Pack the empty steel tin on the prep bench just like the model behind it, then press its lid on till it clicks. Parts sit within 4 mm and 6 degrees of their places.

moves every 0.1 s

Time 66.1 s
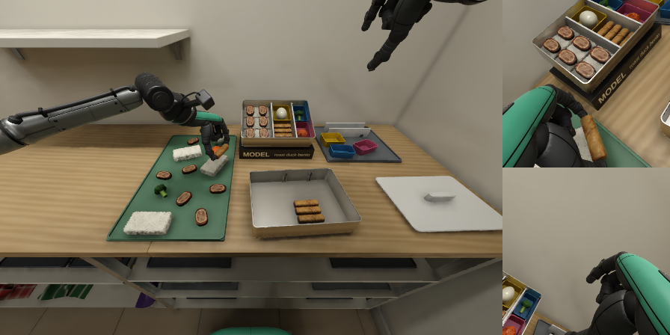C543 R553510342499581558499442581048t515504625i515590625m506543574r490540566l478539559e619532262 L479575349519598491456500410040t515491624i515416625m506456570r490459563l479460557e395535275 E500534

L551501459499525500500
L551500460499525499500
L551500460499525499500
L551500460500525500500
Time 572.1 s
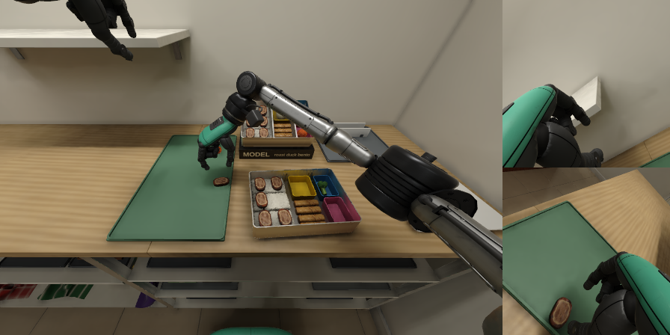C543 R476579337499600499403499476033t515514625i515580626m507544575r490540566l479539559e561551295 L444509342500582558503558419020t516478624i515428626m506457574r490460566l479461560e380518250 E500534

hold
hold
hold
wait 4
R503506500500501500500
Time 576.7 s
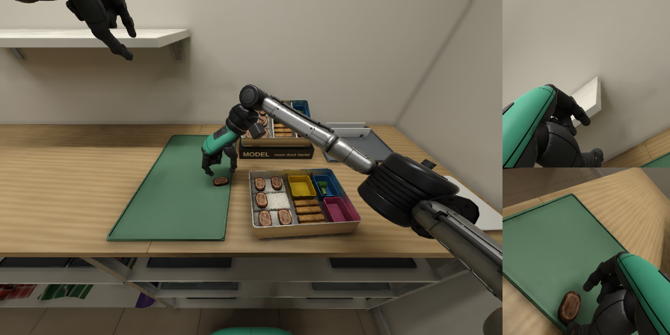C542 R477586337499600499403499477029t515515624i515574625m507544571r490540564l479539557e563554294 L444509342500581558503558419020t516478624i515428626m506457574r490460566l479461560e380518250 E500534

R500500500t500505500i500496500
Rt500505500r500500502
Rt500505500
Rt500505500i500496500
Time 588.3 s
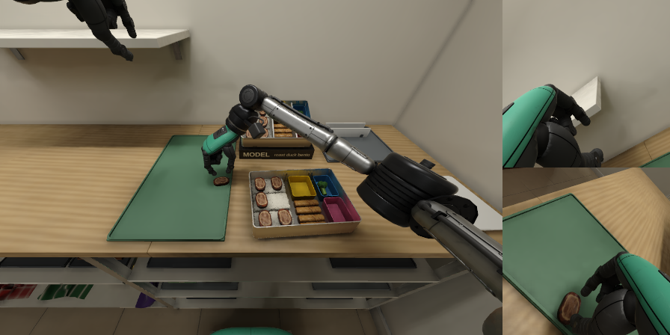C542 R477586338499600499403499477014t515525624i516565626m506544574r490540566l479539559e562554294 L444509342500582558503558419020t516478624i515428626m506457574r490460566l479461560e380518250 E500534

R500490500t500505500i500494500
R500486499t499505500i500494500
R500484499t499500500i499503500
R498488500t499493500i499512500
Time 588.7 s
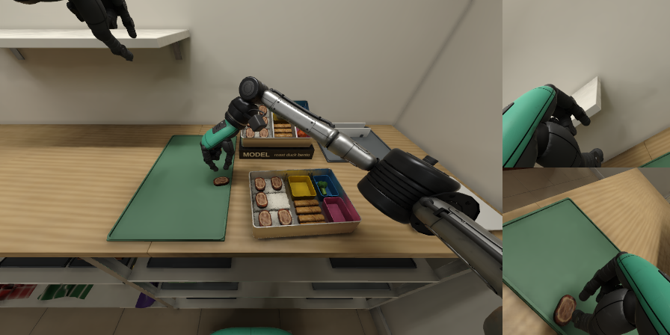C542 R477581338499600499403499477006t515530625i516559626m506544574r490540566l479539559e562552295 L444509342500582558503558419020t516478624i515428626m506457574r490460566l479461560e380518250 E500534

R497494501t500487500i499518500
R497499501t501483500i500519500
Rt501484500i500516500
hold
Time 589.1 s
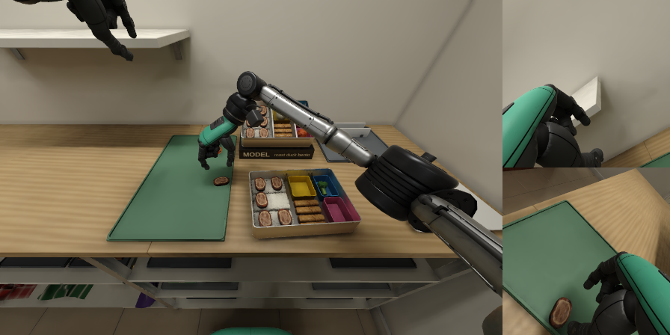C542 R476580338499600499403499477034t515513625i515581626m506544574r490540566l479539559e561551295 L444509342500582558503558419020t516478624i515428626m506457574r490460566l479461560e380518250 E500534

Rt500495500
hold
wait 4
R501501500
R502506500
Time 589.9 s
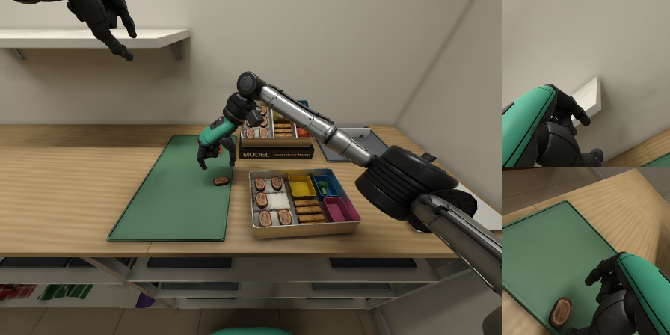C542 R476580338499600499403499477041t515508625i515585626m506544574r490540566l479539559e561551295 L444509342500582558503558419020t516478624i515428626m506457574r490460566l479461560e380518250 E500534

R504512500500500501500
R504519499
R502523500
R500524500
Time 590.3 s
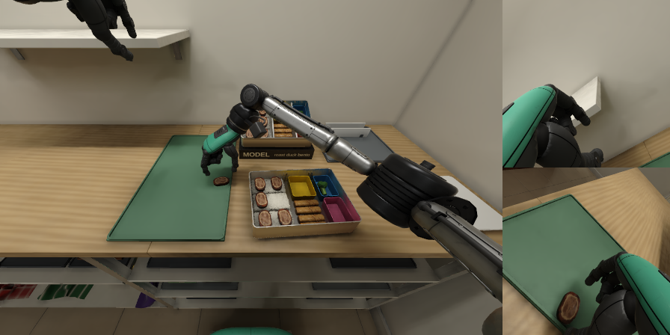C542 R477587338498600499403498477041t515508625i515585626m506544574r490540566l479539559e562555294 L444509342500582558503558419020t516478624i515428626m506457574r490460566l479461560e380518250 E500534

R499523500
R500518499
R500513499
R501506500
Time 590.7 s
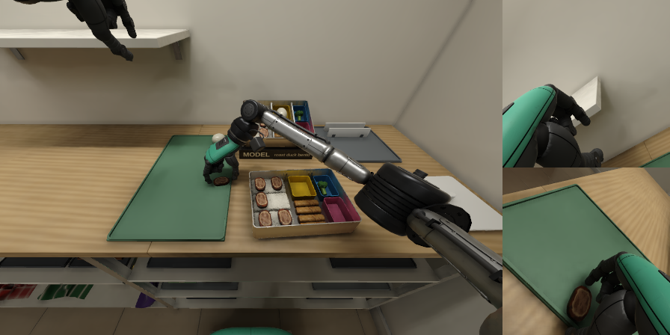C542 R477594338498600499403498477041t515508625i515585626m506544574r490540566l479539559e562558293 L444509342500582558503558419020t516478624i515428626m506457574r490460566l479461560e380518250 E500534

R500502500
hold
Ri500499499
Rt500503500i500500499
Rt500505500i500496500
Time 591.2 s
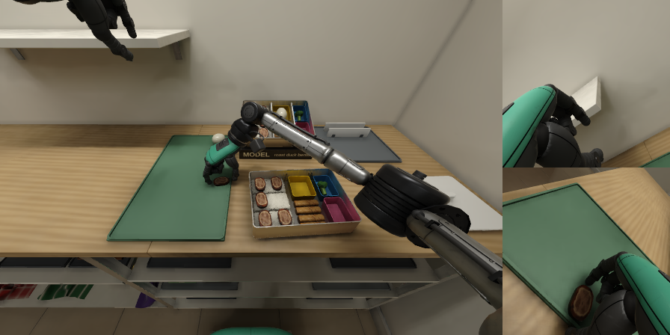C542 R477595338498600499403498477041t515509625i515586625m506544574r490540566l479539559e562559293 L444509342500582558503558419020t516478624i515428626m506457574r490460566l479461560e380518250 E500534

Rt500504500i500494500
Rt500503500
Rt500503500i500495500
Ri500495500
Rt500503500i500495500
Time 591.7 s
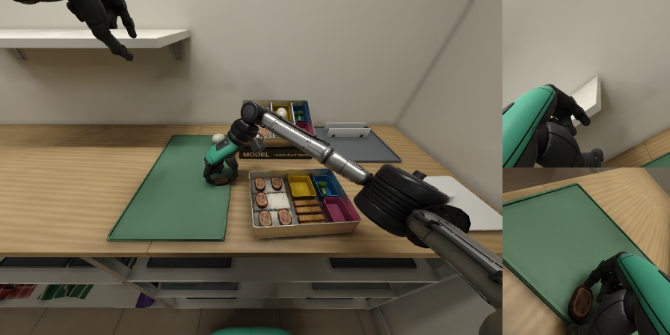C542 R477595338498600499403498477034t515513625i515581625m506544574r490540566l479539559e562559293 L444509342500582558503558419020t516478624i515428626m506457574r490460566l479461560e380518250 E500534

Rt500498500i500495500
Rt500501500i500498500
Rm500500498r500500499l500500499
Rr500500498
Rt500502500i501498500m500500498l500500498
hold
Rm500500499
Ri500497500r500500499
hold
R500495500
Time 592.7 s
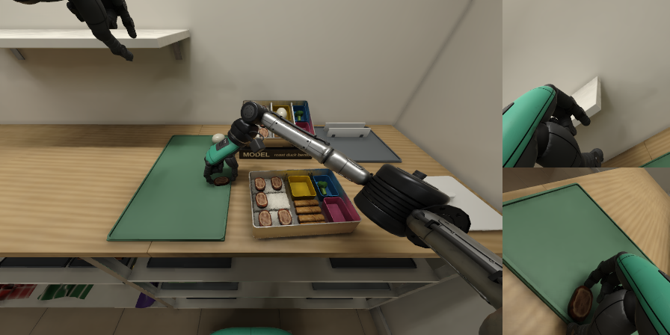C542 R477595338498600499403498477033t515514625i515580625m506544572r490540563l479539557e562559293 L444509342500582558503558419020t516478624i515428626m506457574r490460566l479461560e380518250 E500534

R500488500
R500478500e501487504
R500473499500500499500t500502500i500497500
R500476500
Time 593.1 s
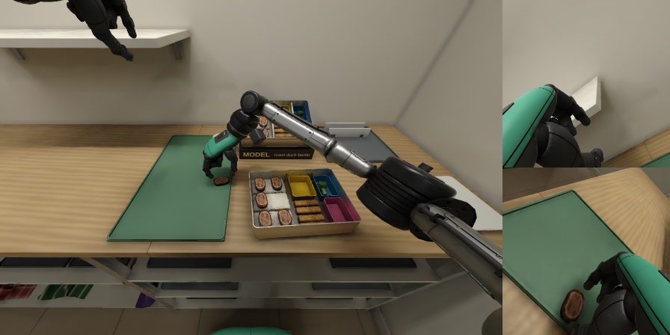C542 R477588338499600499403498477030t515515625i515577625m506544572r490540563l479539557e563555294 L444509342500582558503558419020t516478624i515428626m506457574r490460566l479461560e380518249 E500534

R500488499t499500500i500499500m500500503r500500503l500500502
R500497500t500505500i500495500
Ri500495500m500500502
Rt500505500i500495500
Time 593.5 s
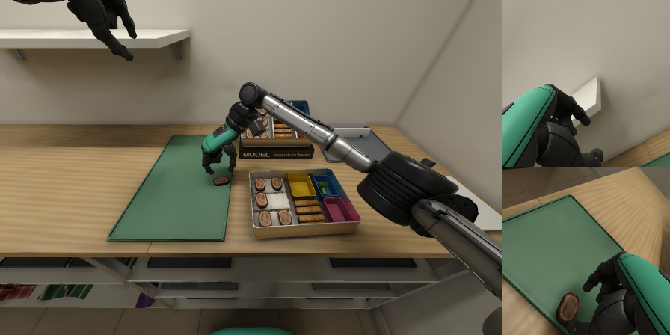C542 R477585338499600499403499477024t515519625i515573626m506544574r490540566l478539559e562553294 L444509342500582558503558419020t516478624i515428626m506457574r490460566l479461560e380518250 E500534

Rt500505500i500495500
Rt500505500i500495500
Rt500505500i500494500
Rt500506500i500494500
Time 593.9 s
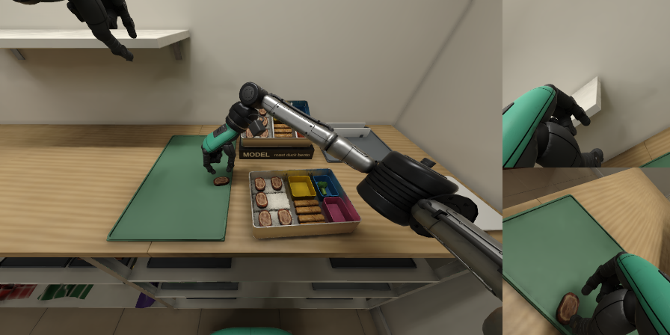C542 R477585338499600499403499477016t516525625i515567626m506544574r490540566l478539559e562553294 L444509342500582558503558419020t516478624i515428626m506457574r490460566l479461560e380518250 E500534

R500498499t499506500i500494500
R500494499t499506500i500494500
R500490500t500506500i501494500
R500487500t500506500i500494500
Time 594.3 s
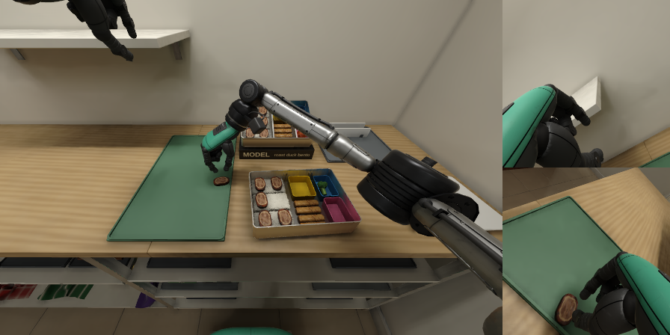C542 R477583338499600499403499477005t515532625i516560626m506544574r490540566l478539559e562552295 L444509342500582558503558419020t516478624i515428626m506457574r490460566l479461560e380518250 E500534

R499488500t500496500i499506500
R497493500t500488499i499514499
R497498500t500482499i499519499
R498500500t500481500i500519500
